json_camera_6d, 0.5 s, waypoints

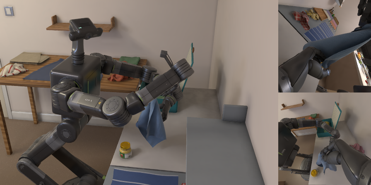R 77 -15 1359, -66 57 49, 42 -25 87, 0, tips 15 50 123, 22 57 127, 4 42 123, -12 47 122, -27 49 109. L 45 116 1503, -95 25 -19, -31 -72 62, 34, tips 15 -22 124, 21 -71 125, 4 -71 125, -13 -72 122, -28 -73 109. Base. Camera 951, 0 -90 -44
{"right": {"position": [0.077, -0.015, 1.359], "rotation": [-0.624, -0.778, 0.074, 0.420, -0.254, 0.871], "gripper": 0.000, "thumb": [0.015, 0.050, 0.123], "index": [0.022, 0.057, 0.127], "middle": [0.004, 0.042, 0.123], "ring": [-0.012, 0.047, 0.122], "little": [-0.027, 0.049, 0.109]}, "left": {"position": [0.045, 0.116, 1.503], "rotation": [-0.022, -0.652, -0.758, -0.311, -0.716, 0.625], "gripper": 0.034, "thumb": [0.015, -0.022, 0.124], "index": [0.021, -0.071, 0.125], "middle": [0.004, -0.071, 0.125], "ring": [-0.013, -0.072, 0.122], "little": [-0.028, -0.073, 0.109]}, "base": [0.000, 0.000, 0.000]}

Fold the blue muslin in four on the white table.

{"right": {"position": [0.077, -0.015, 1.359], "rotation": [-0.624, -0.778, 0.074, 0.420, -0.253, 0.871], "gripper": 0.000, "thumb": [0.021, 0.083, 0.101], "index": [0.019, 0.029, 0.114], "middle": [0.006, 0.036, 0.119], "ring": [-0.012, 0.047, 0.122], "little": [-0.028, 0.049, 0.109]}, "left": {"position": [0.045, 0.116, 1.503], "rotation": [-0.022, -0.652, -0.758, -0.310, -0.716, 0.625], "gripper": 0.021, "thumb": [0.015, -0.030, 0.124], "index": [0.021, -0.066, 0.125], "middle": [0.004, -0.064, 0.125], "ring": [-0.013, -0.063, 0.122], "little": [-0.028, -0.066, 0.110]}, "base": [0.000, 0.000, 0.000]}
